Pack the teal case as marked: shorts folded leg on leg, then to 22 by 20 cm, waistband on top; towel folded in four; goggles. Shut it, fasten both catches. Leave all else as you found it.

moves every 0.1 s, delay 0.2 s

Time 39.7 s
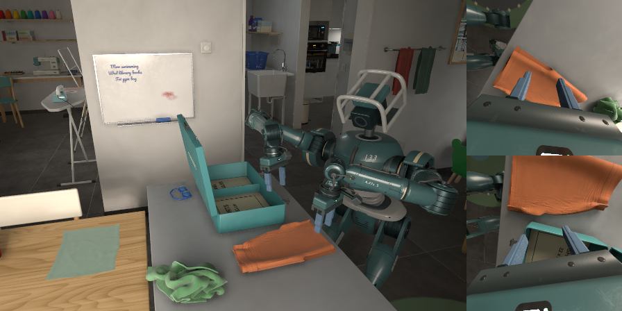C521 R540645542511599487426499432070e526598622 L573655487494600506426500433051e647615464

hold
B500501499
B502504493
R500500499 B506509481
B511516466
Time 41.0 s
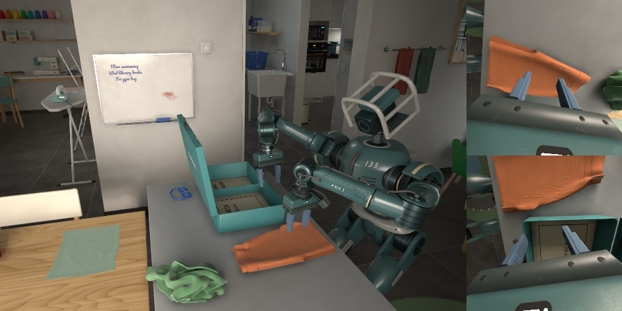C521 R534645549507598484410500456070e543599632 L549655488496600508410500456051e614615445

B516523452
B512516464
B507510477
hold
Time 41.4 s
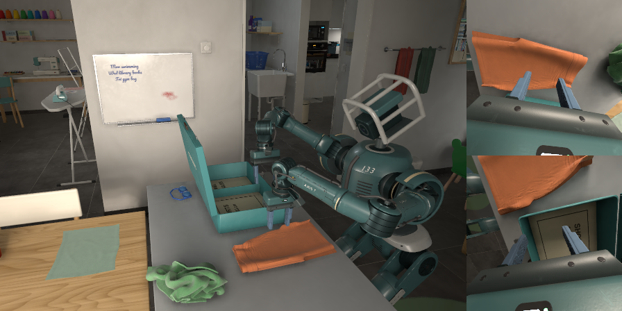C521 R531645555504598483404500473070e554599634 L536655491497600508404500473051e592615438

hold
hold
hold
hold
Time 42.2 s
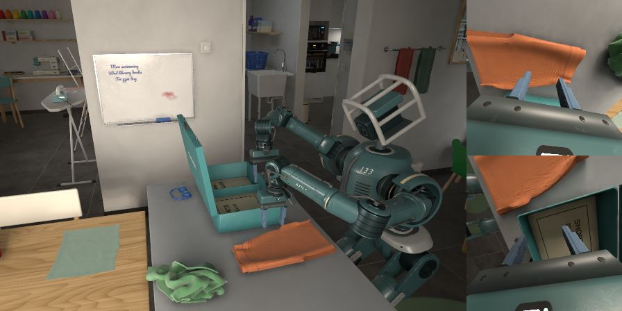C521 R530645557504598483403500477070e557598635 L532656493498600509403500477051e586615437

L468525498504499495500
L466530497504499494500
L466533497503500494500
L469535497502500494500
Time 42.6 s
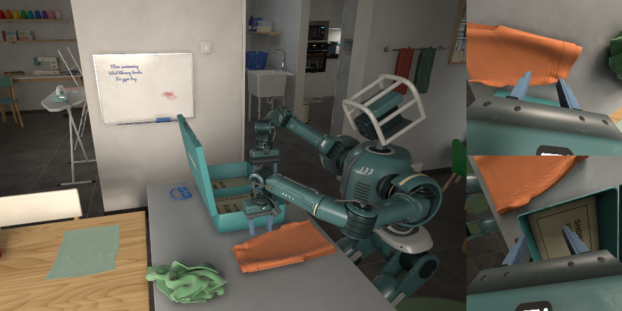C521 R530645557504598483403500477070e557598635 L520663492504599514403508475051e580620444

L477534498501500495500
L486532499500500497500
L493527499500500499500
L497522499
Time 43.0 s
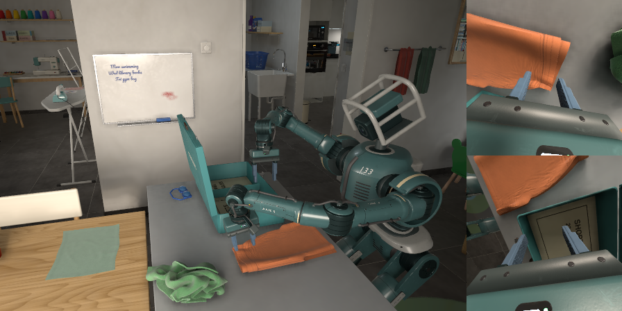C521 R530645557504598483403500477070e557598635 L507680491515597518405519476051e571629462

L499513500
L500505501
hold
hold
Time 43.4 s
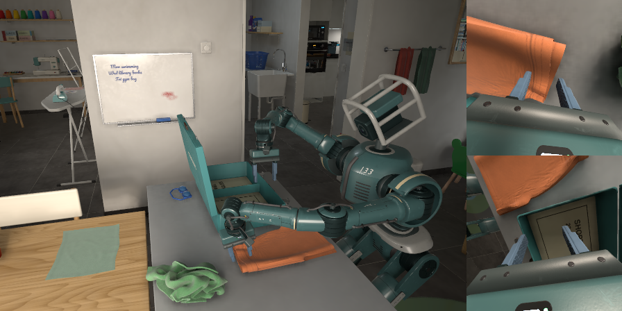C521 R530645557504598483403500477070e557598635 L506687491515597518405519476051e571633463

L500502500
L500505500
L500508500
L500507499
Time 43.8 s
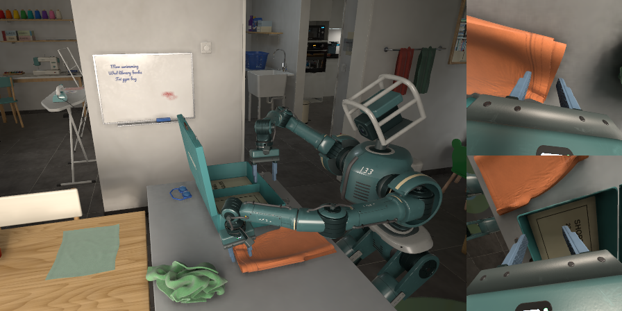C521 R530645557504598483403500477070e557598635 L506688491515597518405519476051e571633463

L500505500
hold
hold
L502505500501500497495
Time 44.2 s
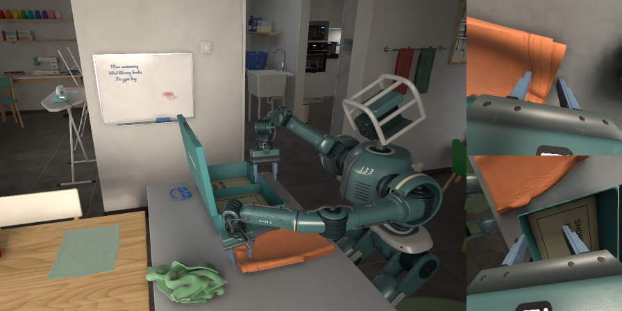C521 R531645557504598483403500477070e557598635 L506689491514597518405518476051e571634463

L503505500501500494489
L505505501501500493500
L507504503502500493493
L508504503502500494500
L507504503502500494494
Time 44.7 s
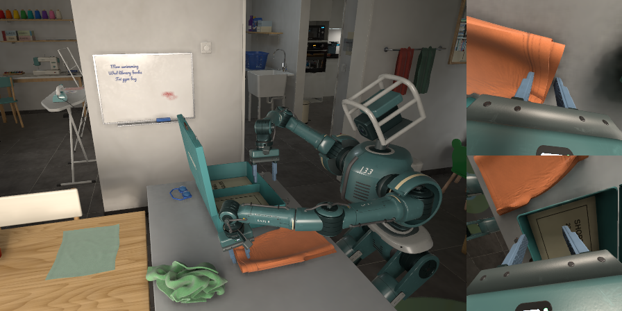C521 R530645557504598483403500477070e557598635 L506689491518597519406523476041e570634467

L507504502
L506503502501500496494
L506503502
L506502502500500498493
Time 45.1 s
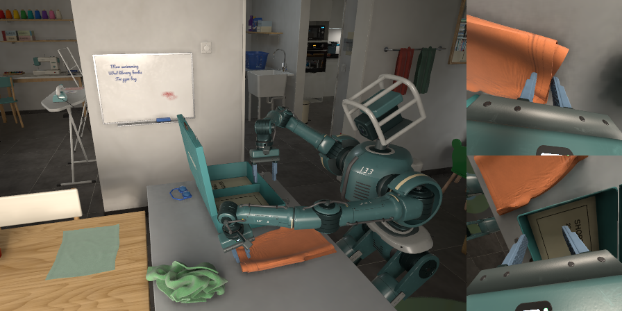C521 R530645557504598483403500477070e557599635 L508689491524595521407529476025e569634471

L505502502
L504501501500500499495
L504500501
L503499500501500500496
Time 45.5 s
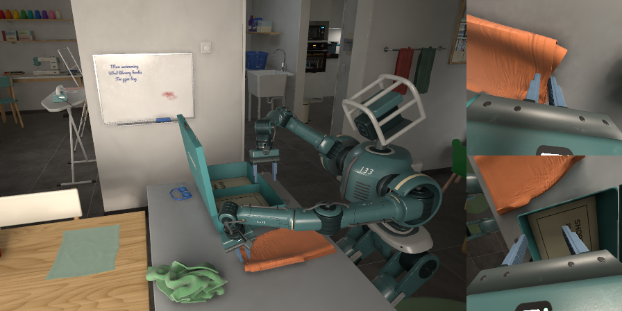C521 R530645557504598483403500477070e557599635 L510689492526594521408530476017e570634469

L502499501e502496493
L502500500500500500495
hold
L501501500
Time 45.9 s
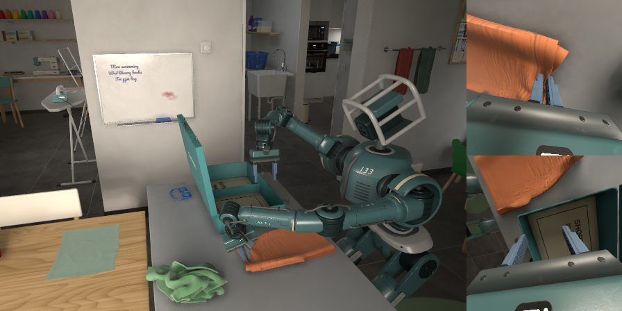C521 R530645557504598483403500477070e557598635 L511689492526594521408531477007e570634466

hold
hold
hold
L500497500500500501500
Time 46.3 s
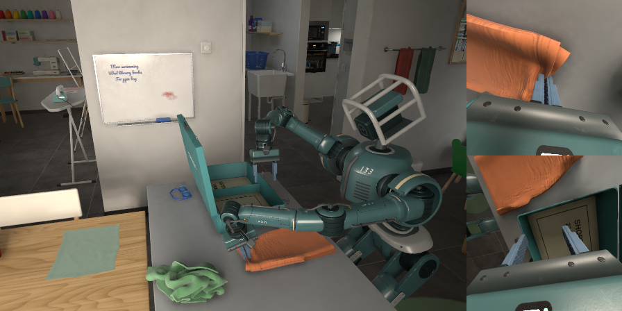C521 R530645557504598483403500477070e557598635 L511689492526594521408531476004e570633465

L501492500499500503500
L503485500498500506500
L504480500498500509500
L505478501498500510500
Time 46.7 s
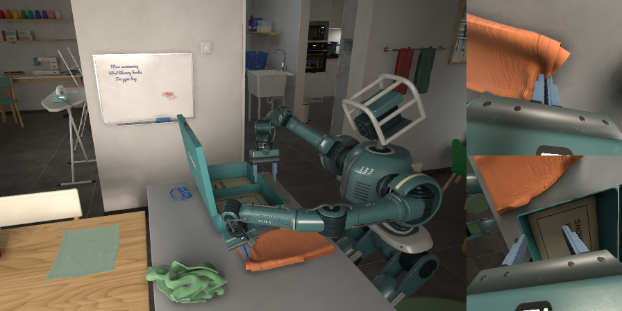C521 R530645557504598483403500477070e557598635 L512687492524595520407529476003e571633463

L506479502498500509500
L505483502498500507500
L504488501499500505500
L502494501
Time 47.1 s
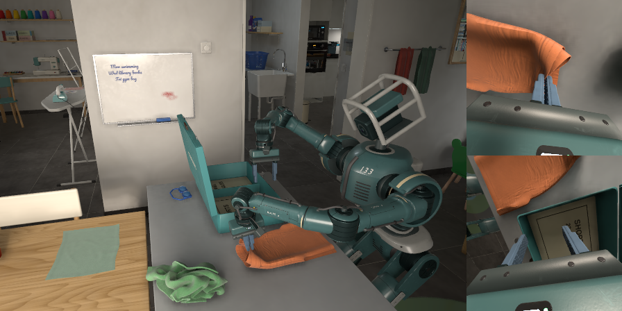C521 R530645557504598483403500477070e557598635 L514678493510598517404514475003e576627450

hold
hold
hold
L503492500499500501500
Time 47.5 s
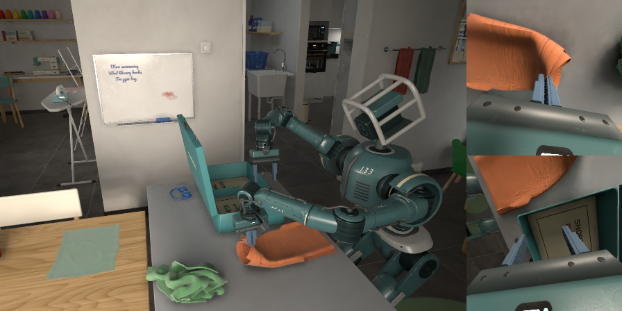C521 R530645557504598483403500477070e557598635 L515675493507598516404511475003e577626449

L506485501499500502500
L508480502499500502500e504487494
L510480503499500502500e504487494
L512480504498500502500e506487493
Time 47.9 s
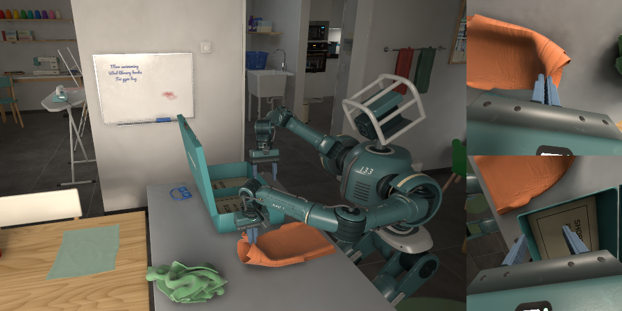C521 R530645557504598483403500477070e557598635 L516672493505599515404509475003e578625447

L515481504498500502500
L519480505498501502500
L523479506498501502500
L527481508498500502500
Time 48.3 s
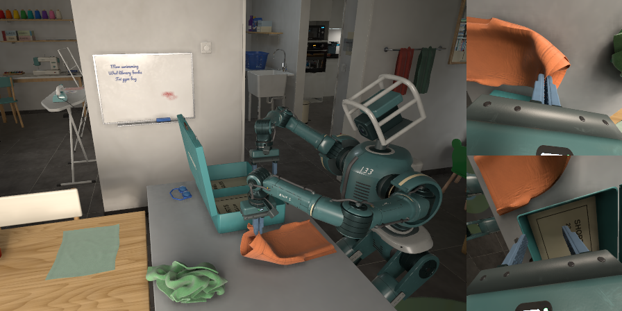C521 R530645557504598483403500477070e557599635 L521664495502599513403505475003e580620444

L531484510497500502500
L533490510497500502500
L534496510497500501500e509492491
L535499510498500501500e508494492
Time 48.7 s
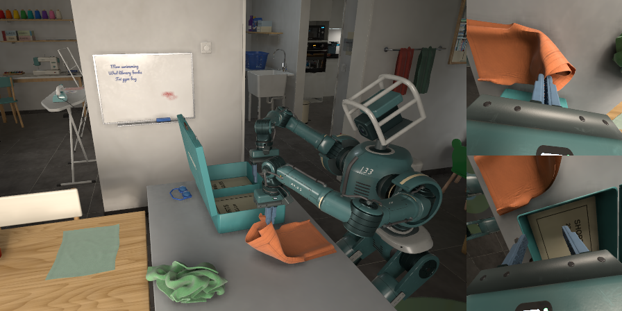C521 R530645557504598483403500477070e557598635 L532656498499600509403501475003e584615440

L535500511498500501500e507493494
L533501510498500501500
L530501509498500501500
L527504508498500501500
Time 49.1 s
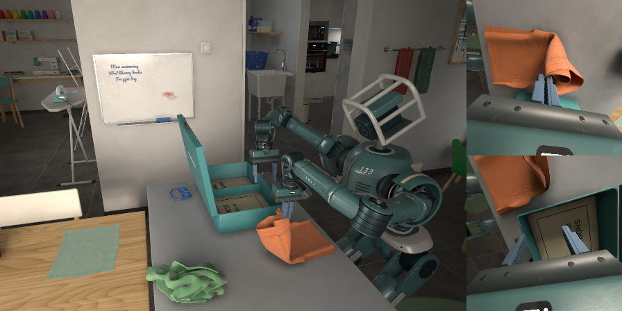C521 R530645557504598483403500477070e557598635 L547655503496600506403498475003e588613436

L524508508
L521511507499500501500
L519513505499500501500
L517514505499500501500
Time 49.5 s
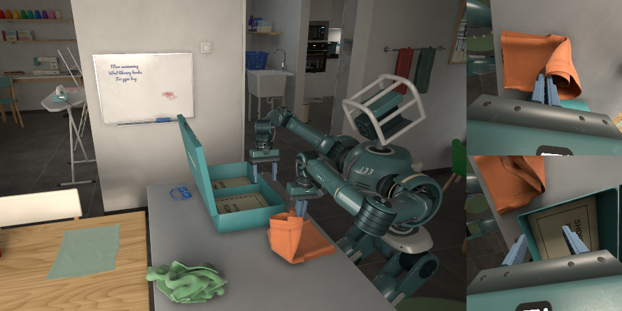C521 R530645557504598483403500477070e557598635 L560657507494600503403495475003e589612435

L514513504
L509507503
L503502501
hold
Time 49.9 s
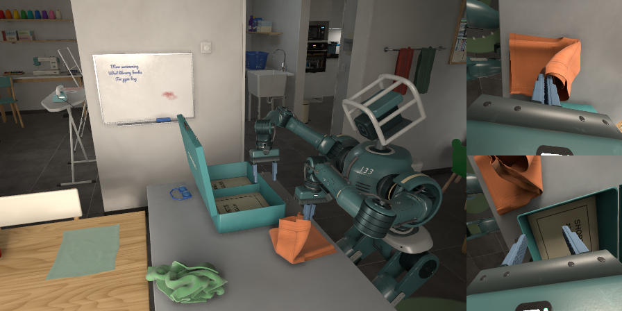C521 R530645557504598483403500477070e557598635 L566662508493600502403494475003e589613435

hold
hold
L500500500500500501500
hold
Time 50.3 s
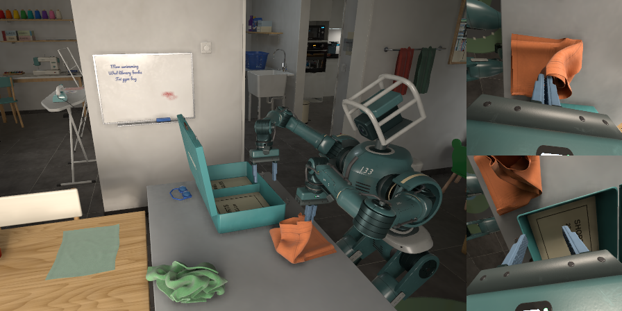C521 R530645557504598483403500477070e557598635 L567663509493600502403494475003e589613435

hold
hold
hold
L504503501500500501500
L508507502499500502500
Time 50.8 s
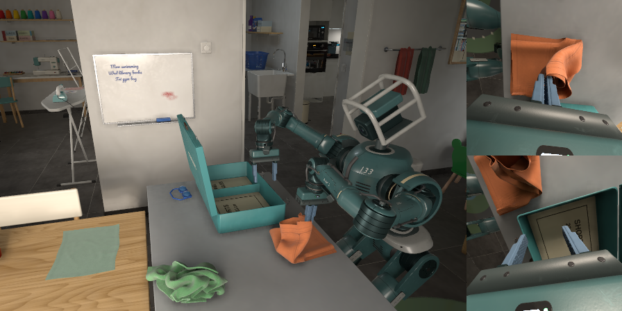C521 R530645557504598483403500477070e557598635 L567663509492600502403493475003e589613435

L513512503499500504500
L516517504499500505500
L518522505498500506500
L519525505498500507500e493504508
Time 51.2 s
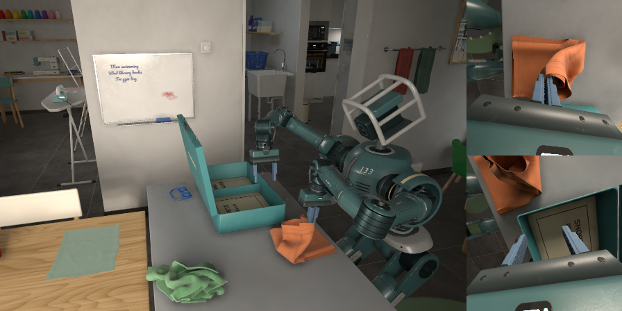C521 R530645557504598483403500477070e557598635 L571666510488599501404489475003e588615435

L516525505498500507500e492504508
L513523504499500505500e492506508
L509518503499500504500
L506513501
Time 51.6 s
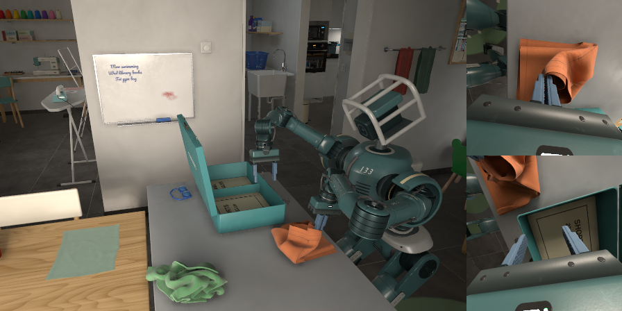C521 R530645557504598483403500477070e557598635 L577676511480598498405480476003e586616437

L503507500
hold
hold
L500500500500500501500
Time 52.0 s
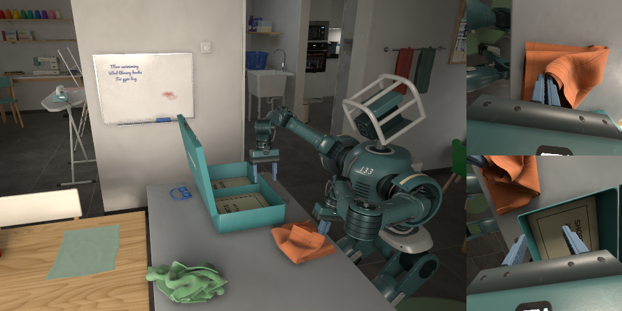C521 R530645557504598483403500477070e557598635 L580681512476597498406476476003e584618439

hold
hold
hold
hold
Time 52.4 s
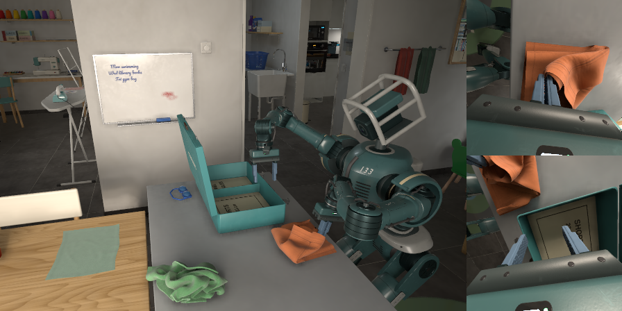C521 R530645557504598483403500477070e557598635 L580681512476597498406476476003e584618439

hold
L500500500500500499510
hold
L501500501500500499500
L503500501500500498506
L506498501501500496500
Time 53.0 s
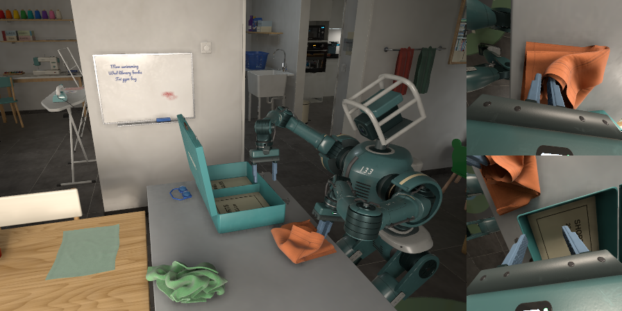C521 R530645557504598483403500477070e557598635 L580681512477597498406477476013e584618439

L508496502502500494504
L514490503503500490500
L518483502504500486505
L515472499504500488500
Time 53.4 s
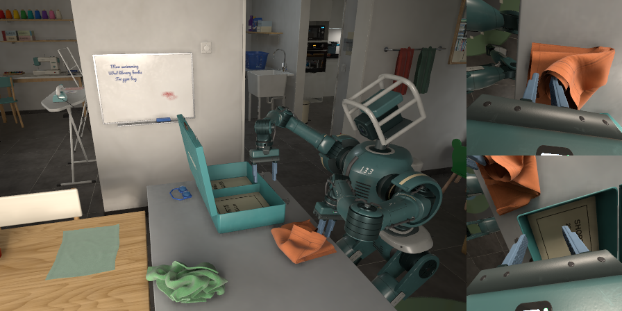C521 R530645557504598483403500477070e557598635 L583680513484599500404484475024e584619439

L508465494504500492506
L502466490
L498471487502500499507
L492476485
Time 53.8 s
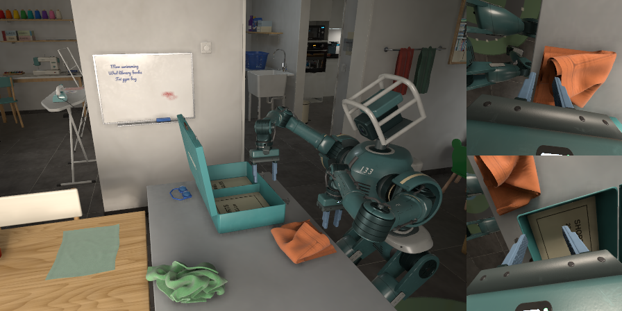C521 R530645557504598483403500477070e557598635 L588668511498600505403499475035e589616434

L486479483501500500507
L481482482501500500500
L479486481501500500506
L478490481
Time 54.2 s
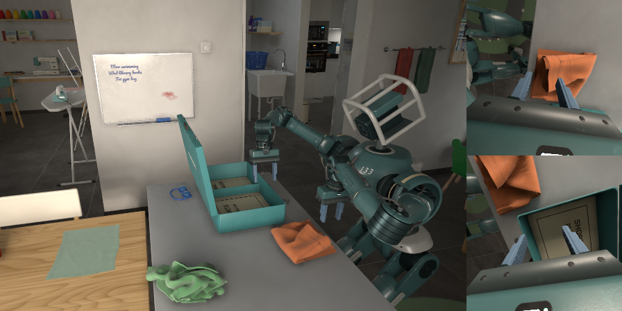C521 R530645557504598483403500477070e557598635 L584658505498600507403500475049e596613428

L478492482501500500505
L478494483e508502494
L480496485e506500496
L488498491
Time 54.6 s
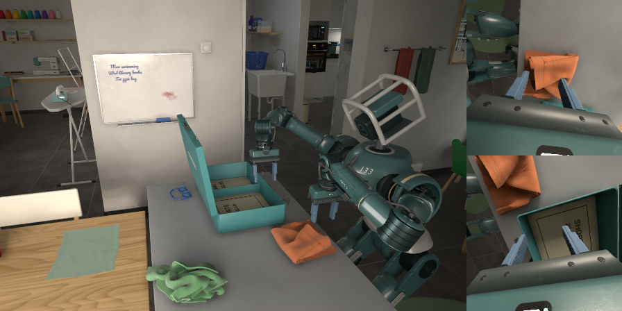C521 R530645557504598483403500477070e557598635 L575654497499600509403501475060e601615424

L496499497
hold
L500500500
R501500498 L499500500
R504502491500500499500 L497501500501500500500
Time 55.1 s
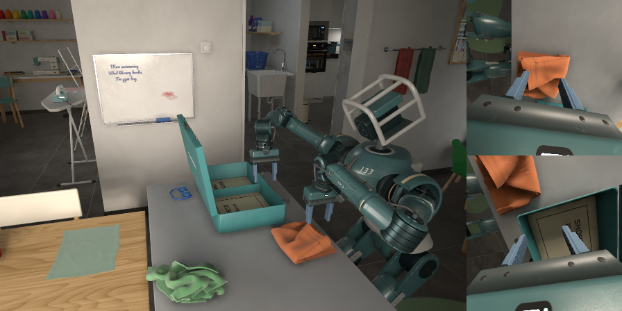C521 R530645557504598483403500477070e557599635 L571653494498600509403501475060e602615423

R508503481500499498500 L494502499502500499506
R510506474500499498500 L491503498503499499500
R512508472500499498500 L490505497504499499500
R513512470501499497500 L488508497505499498500
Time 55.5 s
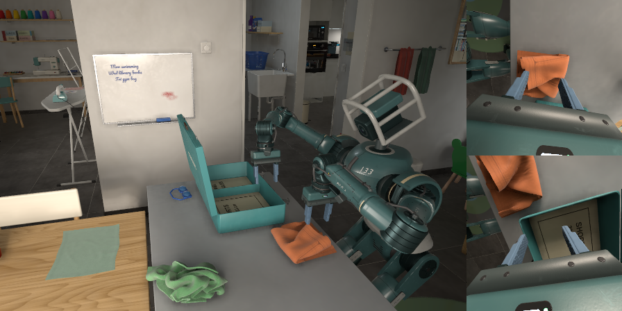C521 R533646551506598483403501476070e554598630 L569653494499599510403502475064e602616422

R514516467500499496500e489497471 L487511497505499498504
R514521467500499496500 L485515498505499498500
R513524469500499496500 L485518498505499497500
R512531472500498495500 L483523498506499497500
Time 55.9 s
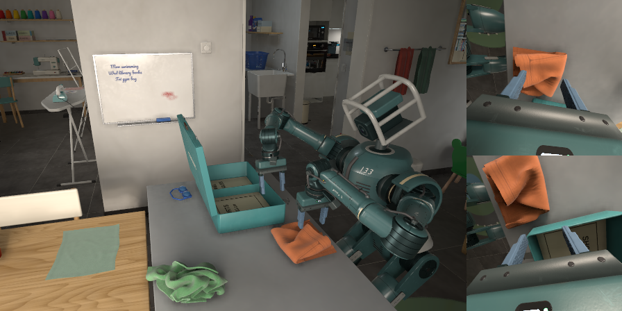C521 R537651540510598484403505474070e551597621 L564656493501599516404506474070e602619422

R511537475499498495500 L482527498506498497500
R509539481499499496500 L486530500504498498500
R506538488 L490531501502499499500
R503535494500500499500 L495531500501499499500e500511499
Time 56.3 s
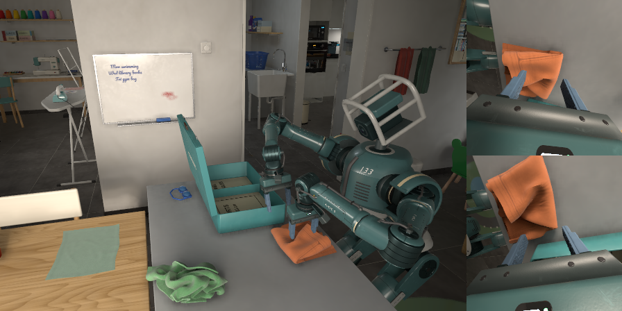C521 R543664527517597484405512472070e546601610 L557666492505597525405512473070e602626421

R501531497 L499529500
R499526499e497508496 L500526500
R500521500e498506498 L500522500
R500512500 L500513499
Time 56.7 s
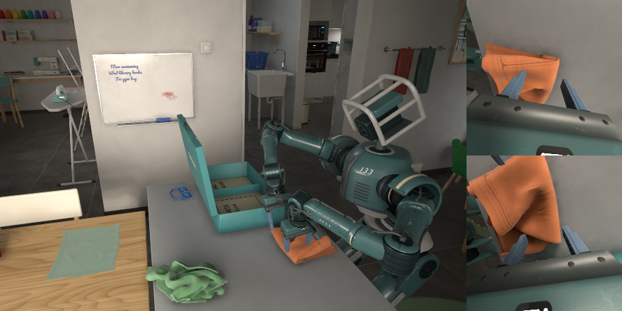C521 R545679524519597484405514472070e542609605 L555678492507596527405515472070e601631422

hold
L500500500
R500500500
L500501500
